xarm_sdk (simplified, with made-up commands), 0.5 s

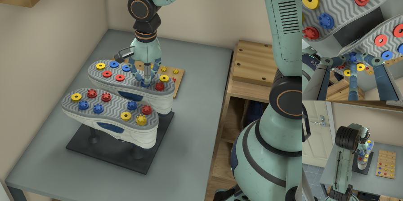R 394 -46 215, 0 0 -100, 41 -91 0, 20, tips 0 -17 147, 17 7 147, -14 11 147. Base. Camera 144 714 895, 21 -69 -70, -95 -30 1
arm.set_servo_cartesian([394.1, -46.3, 215.3, 179.8, -0.1, 24.4])
arm.set_gripper_position(119)
arm.move_thumb(0.0, -17.3, 147.1)
arm.move_index(17.1, 7.3, 146.9)
arm.move_middle(-14.1, 10.9, 147.3)
base.move(0.0, 0.0, 0.0)

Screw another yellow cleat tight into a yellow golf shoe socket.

arm.set_servo_cartesian([412.3, -123.4, 245.9, 180.0, 0.2, 50.0])
arm.set_gripper_position(183)
arm.move_thumb(0.0, -22.8, 146.9)
arm.move_index(20.5, 11.2, 146.8)
arm.move_middle(-20.1, 11.7, 147.0)
base.move(0.1, 0.0, 0.0)
